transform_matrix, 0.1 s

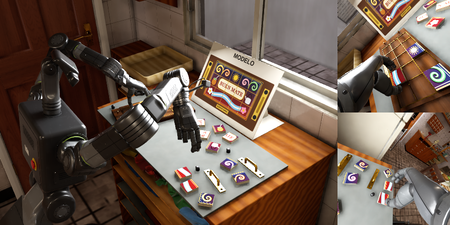R 413 -381 1035, 0 0 -100, -32 -95 0, 59, tips 15 10 125, 23 83 125, 6 83 126, -10 40 66, -21 39 59. L 476 117 930, -5 -3 -100, -98 20 4, 58, tips 15 -10 125, 24 -83 125, 6 -83 125, -10 -41 65, -21 -39 59. Base. Camera -169 -1190 1811, 44 71 -54, 83 -56 -7
right matrix: 0.946 -0.325 0.000 0.413 -0.325 -0.946 -0.002 -0.381 0.000 0.002 -1.000 1.035; gripper: 0.059; thumb: 0.015 0.010 0.125; index: 0.023 0.083 0.125; middle: 0.006 0.083 0.126; ring: -0.010 0.040 0.066; little: -0.021 0.039 0.059
left matrix: -0.198 -0.979 -0.047 0.476 -0.980 0.199 -0.028 0.117 0.037 0.041 -0.998 0.930; gripper: 0.058; thumb: 0.015 -0.010 0.125; index: 0.024 -0.083 0.125; middle: 0.006 -0.083 0.125; ring: -0.010 -0.041 0.065; little: -0.021 -0.039 0.059
base: 0.000 0.000 0.000

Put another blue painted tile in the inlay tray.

right matrix: 0.946 -0.325 -0.001 0.417 -0.325 -0.946 -0.002 -0.384 0.000 0.002 -1.000 1.032; gripper: 0.063; thumb: 0.015 0.008 0.125; index: 0.023 0.086 0.125; middle: 0.006 0.086 0.126
left matrix: -0.194 -0.980 -0.048 0.476 -0.980 0.195 -0.028 0.120 0.037 0.041 -0.998 0.935; little: -0.021 -0.039 0.060
